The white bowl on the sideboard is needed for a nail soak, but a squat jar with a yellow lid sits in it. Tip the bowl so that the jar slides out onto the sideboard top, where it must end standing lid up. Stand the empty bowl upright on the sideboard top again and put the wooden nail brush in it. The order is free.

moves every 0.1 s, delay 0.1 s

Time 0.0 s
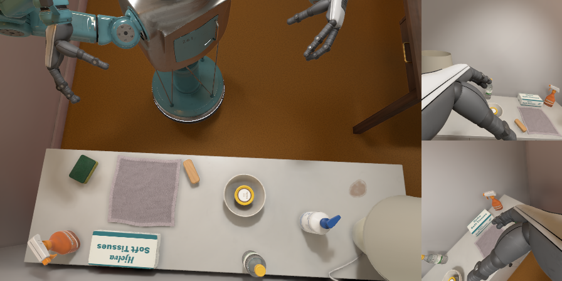C576 R425656325568549445427544448096t515488623i521606624m504606625e360670381 L554660360426559468473518595096t515512623i521394624m504394625e594701432

hold
R502502498499499501500t500506501i500494501m500494500
R506506496497496503500t500511501i500489501m500488500
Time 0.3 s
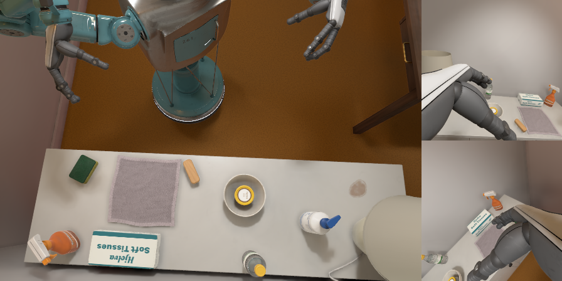C576 R426657325568549445427542447096t515491624i521602625m504603625e360670380 L554660360426559468473518595096t515512623i521394624m504394625e594701432

R511512492494493505500t500511501i500488501m500488500
R515517488491490507500t500512500i500488500m500488500
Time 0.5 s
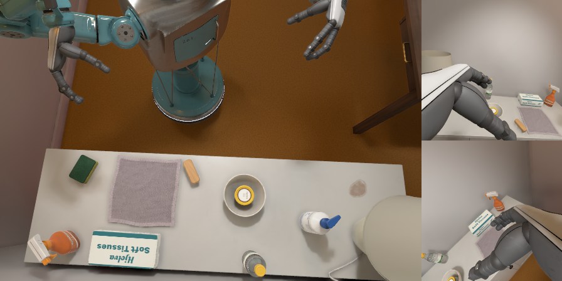C576 R428659323569549447429537440080t515499624i521594626m504595625e359672378 L554660360426559468473518595096t515512623i521394624m504394625e594701432

R518520485490488508500t500512500i500489500m500488500
R520520484489487509500t500512500i500489500m500488500
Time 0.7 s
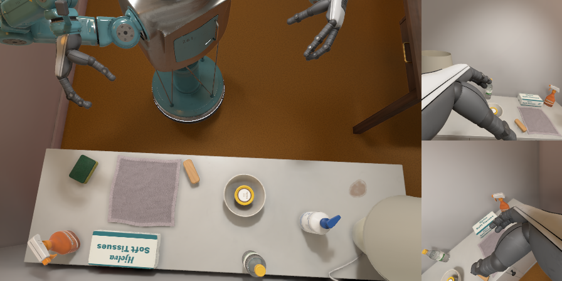C576 R432664320571549450433527431065t515506624i521586626m504587625e359676374 L554660360426559468473518595096t515512623i521394624m504394625e594701432

R520521484489487509500t500513500i500489500m500488500
R520521485489487509500t500511500i500489500m500488500
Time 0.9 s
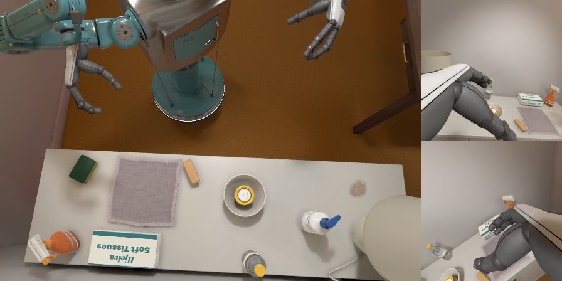C576 R436667317572550452437520425055t515512624i521581626m504582625e359680368 L555660360426559468473518595096t515512623i521394624m504394625e594701432

R519521485489487509500t500510500i500488500m500488500
R520520485489487509500t500509500i500489500m500488500e506530470
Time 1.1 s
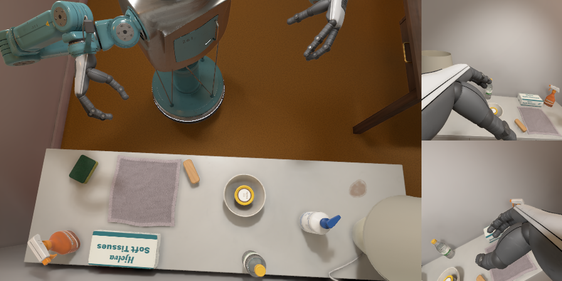C576 R441673314574551455445507417038t515519624i521572626m504572625e360687362 L554660360426559468473518595096t515512623i521394624m504394625e594701432

R520520485489487509500t500509500i500494500m500495500e505525481
R520520485489487509500t500503500i500496500m500496500e499514498
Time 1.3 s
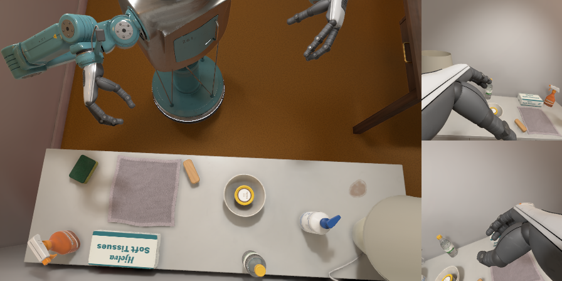C576 R445677311574552458453496412029t515525625i521568626m504568625e361692357 L554660360426559468473518595096t515512623i521394624m504394625e594701432

R520521485489487509500t500504500e494502512
R520521485490487509500t500502499i500496499m500498499e494495514
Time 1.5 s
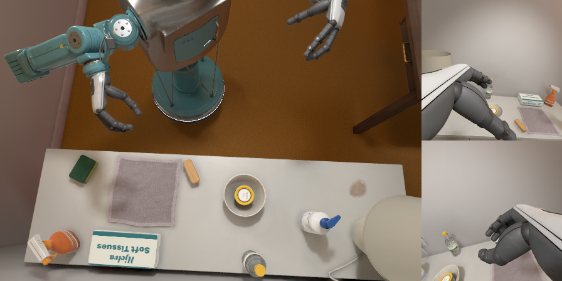C576 R450681308575554461462486408026t515526625i521567626m504567625e360693359 L554660360426559468473518595096t515512623i521394624m504394625e594701432

R519522485490487509500t501508498i500494498m500496499
R520522484489487509500t500501500i500500499m500499500
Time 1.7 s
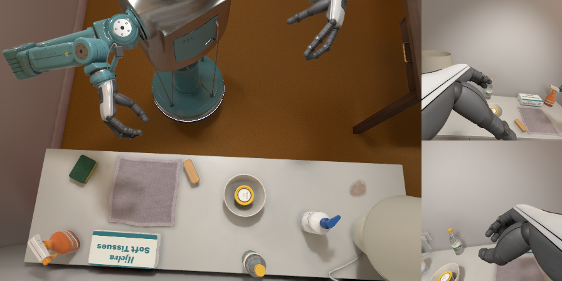C576 R454686305574556464473477407020t516529623i521563624m504565625e359692360 L555660360426559468473518595096t515512623i521394624m504394625e594701432

R520521485489488509500i500502501m500501501
R520520485489488509500
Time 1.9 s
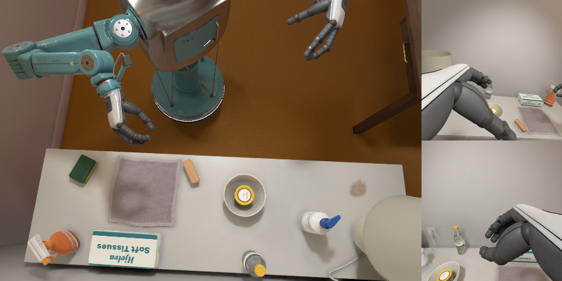C576 R457689302574558466480470407022t515528624i521565625m504565625e359693359 L554660360426559468473518595096t515512623i521394624m504394625e594701432

R520521484490487509500m500501500
R520521484489487509500
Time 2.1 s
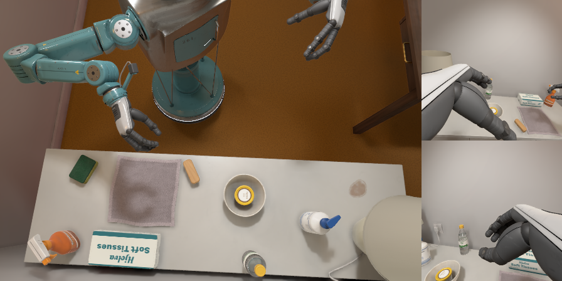C576 R463695298573561469494460409024t515527624i521566626m504566625e360694357 L554660360426559468473518595096t515512623i521394624m504394625e594701432

R520520485489487508500
R520520485489487509500
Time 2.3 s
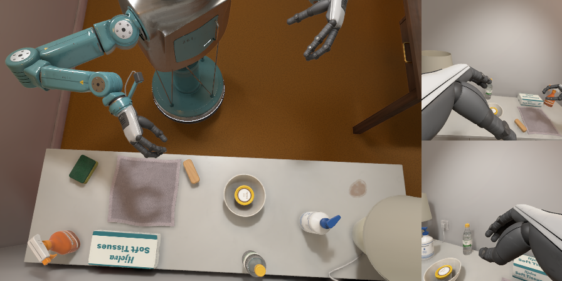C576 R466698296572562470503454411024t515527624i521566626m504566625e362695354 L554660360426559468473518595096t515512623i521394624m504394625e594701432

R520521485489487509500
R520521485489487509500
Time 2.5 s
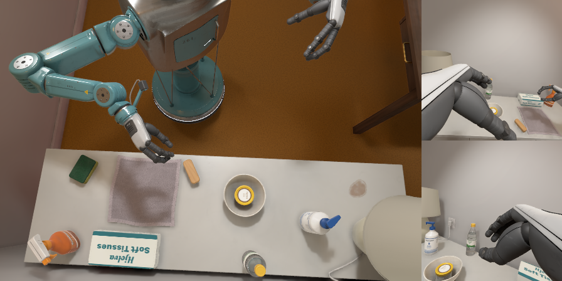C576 R471704292570565472517446417024t515527624i521566626m504566625e364698350 L554660360426559468473518595096t515512623i521394624m504394625e594701432

R520520485490488508500
R520520485489488508500
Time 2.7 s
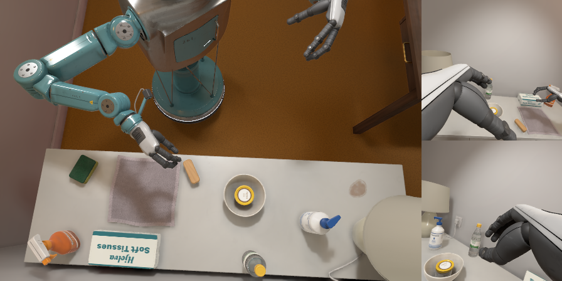C576 R475708289569568473528442424024t515527624i521566626m504566625e367701346 L554660360426559468473518595096t515512623i521394624m504394625e594701432

R520520485489487509500
R520520485489487509500
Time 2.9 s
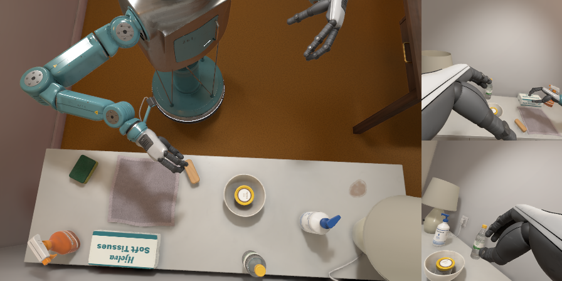C576 R480712286567570474539438432024t515527624i521566626m504566625e370705342 L554660360426559468473518595096t515512623i521394624m504394625e594701432

R521520485489487509500
R521520485489487509500
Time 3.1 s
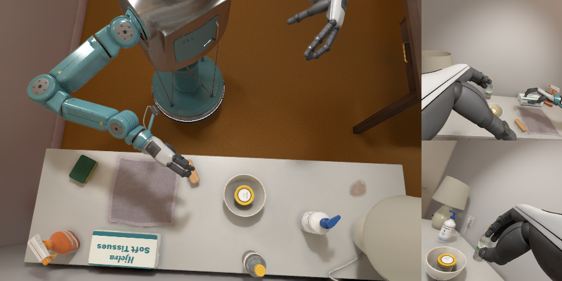C576 R484717283565572475549436441024t515527624i521566626m504566625e374709338 L554660360426559468473518595096t515512623i521394624m504394625e594701432

R521520485489487509500
R520520486488487509500
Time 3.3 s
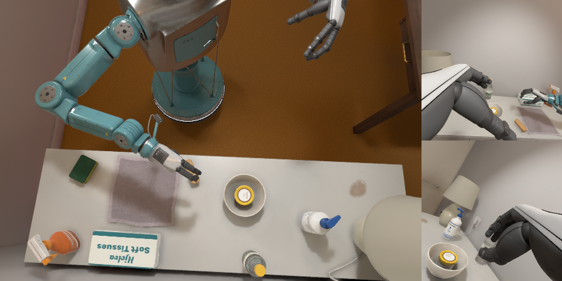C576 R487720281563574476556435448024t515527624i521566626m504566625e378712335 L554660360426559468473518595096t515512623i521394624m504394625e594701432

R520521486488487510500
R520521485488488510500
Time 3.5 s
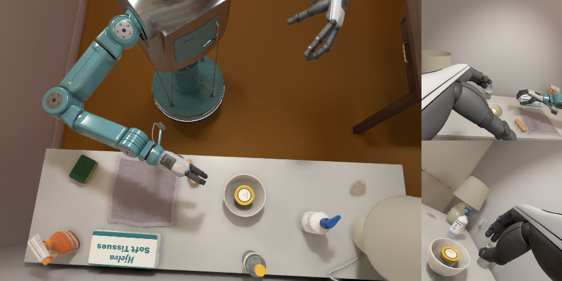C576 R493725277560576475567436462024t515527624i521566626m504566625e383714331 L554660360426559468473518595096t515512623i521394624m504394625e594701432

R521522485489487510500
R521523485489487509500
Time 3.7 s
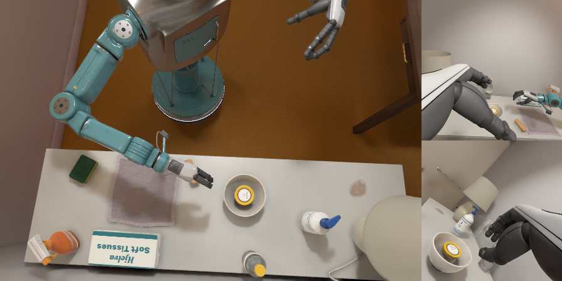C576 R497730274557578475574438474024t515527624i521566626m504566625e389717328 L554660360426559468473518595096t515512623i521394624m504394625e594701432

R522527486489487509500
R523534487489488508500e532517490
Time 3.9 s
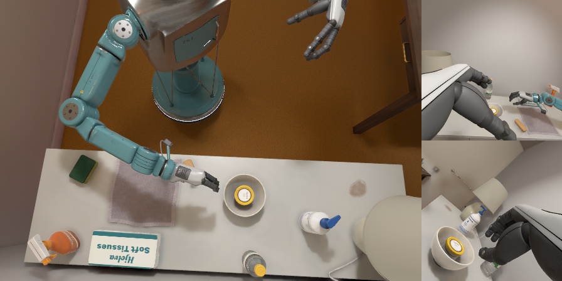C576 R500734272555579474578440483024t515527624i521566626m504566625e396720326 L554660360426559468473518595096t515512623i521394624m504394625e594701432

R520537490492491506500
R514534494495496504500
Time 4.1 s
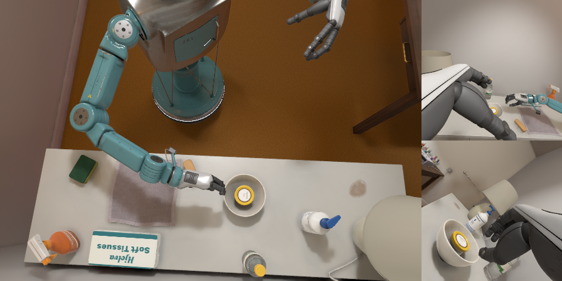C576 R506744269553580473582443493024t515527624i521566626m504566625e402724324 L554660360426559468473518595096t515512623i521394624m504394625e594701432

R509526498
R505516499
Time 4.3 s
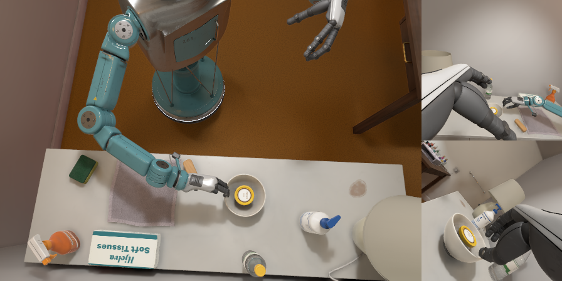C576 R507748269552581472583444494024t515527624i521566626m504566625e405727324 L554660360426559468473518595096t515512623i521394624m504394625e594701432

R502508500
hold
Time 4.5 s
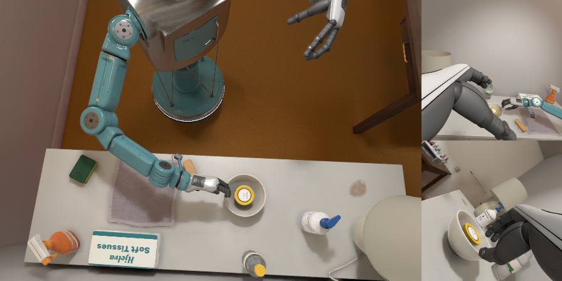C576 R508750269552581472583444494024t515527624i521566626m504566625e405728324 L555660360426559468473518595096t515512623i521394624m504394625e594701432

R500500500
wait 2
R502505500
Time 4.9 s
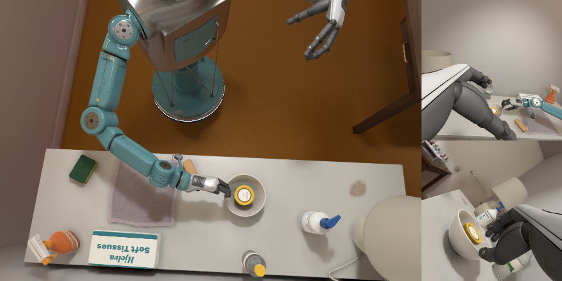C576 R508750269552580472583444494024t515527624i521566626m504566625e405728324 L554660360426559468473518595096t515512623i521394624m504394625e594701432

R504512500
R505518500
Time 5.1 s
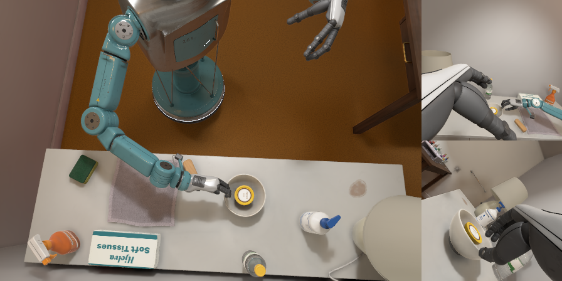C576 R509753269552581472583444494024t515527624i521566626m504566625e406729324 L554660360426559468473518595096t515512623i521394624m504394625e594701432

R506520499t500503500i500496500m500497500
R506520499t500505500i500494500m500495500
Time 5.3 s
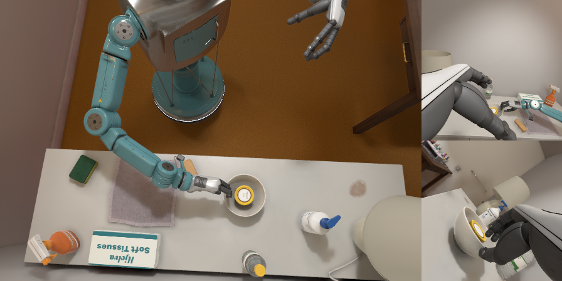C576 R510758269552581472583444494021t515529624i521564626m504565625e408731325 L554660360426559468473518595096t515512623i521394624m504394625e594701432

R506518500t500505500i500493500m500495500
R504514500t500504500i500493500m500495500
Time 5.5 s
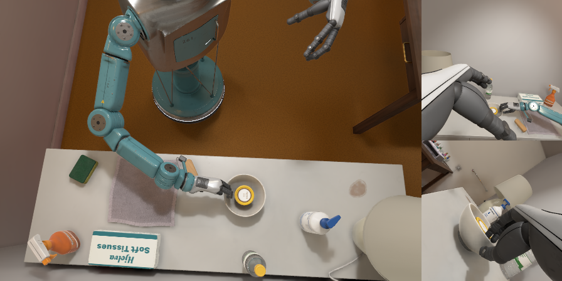C576 R511761269552580472583444494014t515532624i521560626m504562625e409734325 L554660360426559468473518595096t515512623i521394624m504394625e594701432

R503511500t500502500i500493499m500495500
Rt500499500i500493499m500495500
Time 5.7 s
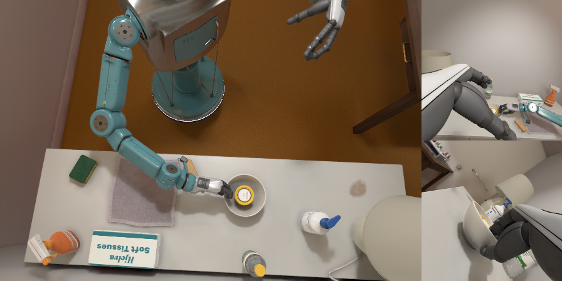C576 R512763269552580472583444494010t515533624i521556626m504559625e410735326 L554660360426559468473518595096t515512623i521394624m504394625e594701432

R501502500i500495500m500495500
Rt500501500i500499500m500499500
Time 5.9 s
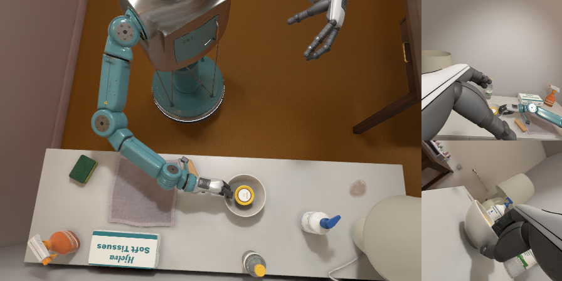C576 R512763269552580472583444494009t515531624i521555626m504557626e411735326 L554660360426559468473518595096t515512623i521394624m504394625e594701432

Rt501509497i499495497m500498498
Rt502520493i499488494m500495496
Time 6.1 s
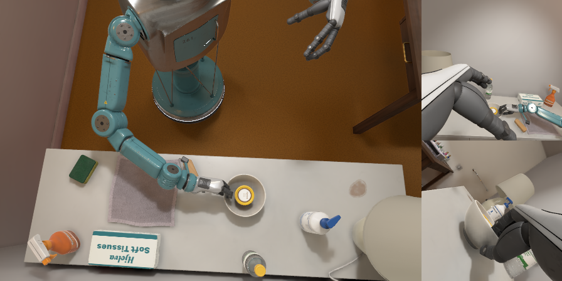C576 R512763269552580472583444494007t515534624i521554626m504557625e411735326 L554660360426559468473518595096t515512623i521394624m504394625e594701432

Rt503528488i499482491m500491495
Rt503528488i499481491m501491496
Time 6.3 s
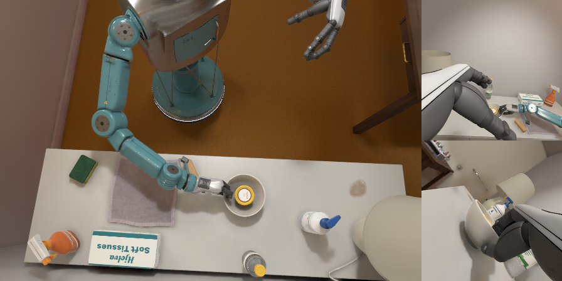C576 R512764269552581472583444494002t516537623i520552624m504555624e411736326 L554660360426559468473518595096t515512623i521394624m504394625e594701432

Rt503526488
hold
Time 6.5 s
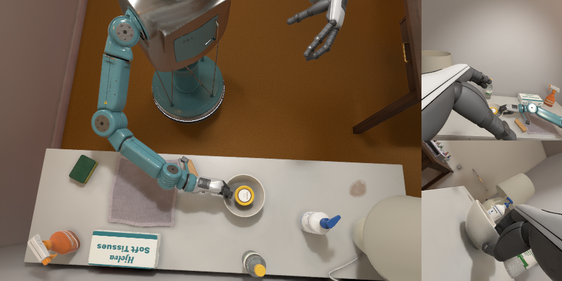C576 R512763269552580472583444494000t516539623i518552624m505555624e411736326 L554660360426559468473518595096t515512623i521394624m504394625e594701432

R500500499i501482491
Rt502524489
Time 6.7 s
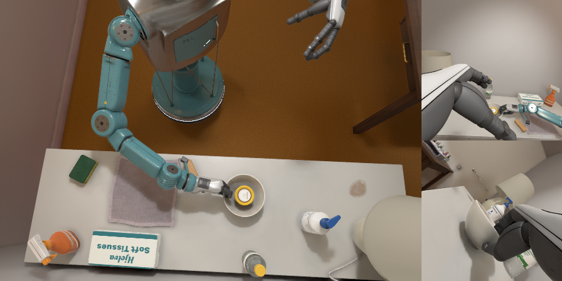C576 R511763269553580472582444494000t516539622i520552624m505555624e411736326 L554660360426559468473518595096t515512623i521394624m504394625e594701432

R500500500
hold
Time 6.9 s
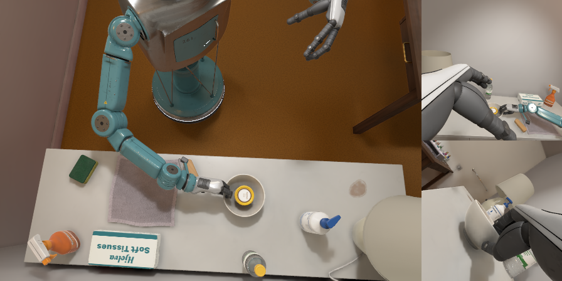C576 R511763269553580472582444494000t517539623i522552624m505555624e411736326 L554660360426559468473518595096t515512623i521394624m504394625e594701432

hold
R502498499499498503500
R502496497499496506500
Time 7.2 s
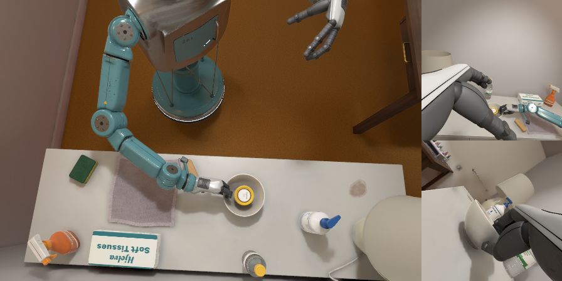C576 R511763269552580472583444494000t517539623i522552624m505555624e411735326 L554660360426559468473518595096t515512623i521394624m504394625e594701432

R503492495497493510500
R503489493496491513500
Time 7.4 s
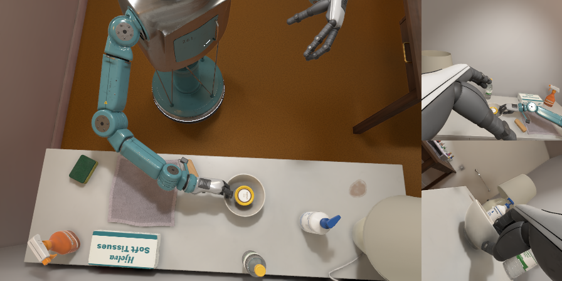C576 R512762268548583473587450500000t517539623i522552624m505555624e413733324 L554660360426559468473518595096t515512623i521394624m504394625e594701432

R502488491495490515500
R501488490495491516500
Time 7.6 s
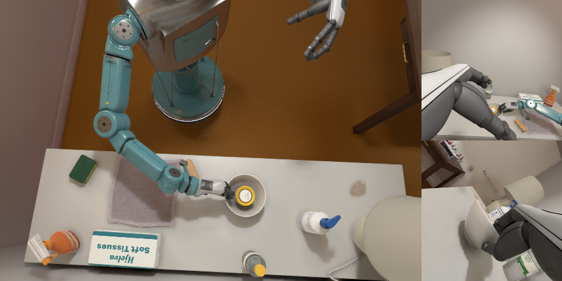C576 R512760266543586473590457506000t517539623i522552624m505555624e418729322 L555660360426559468473518595096t515512623i521394624m504394625e594701432

R499488489494491516500e523474490
R499489489493492516500
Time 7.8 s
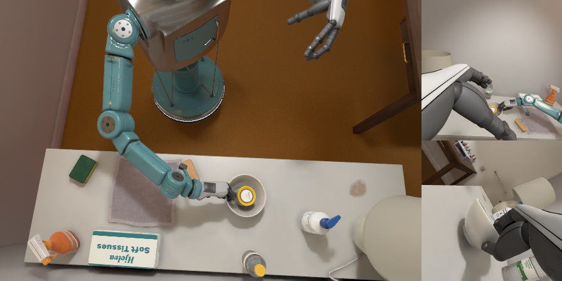C576 R512758264535589472594467513000t517539623i522552624m505555624e423724320 L554660360426559468473518595096t515512623i521394624m504394625e594701432

R499489489492492517500
R498490490492493517500
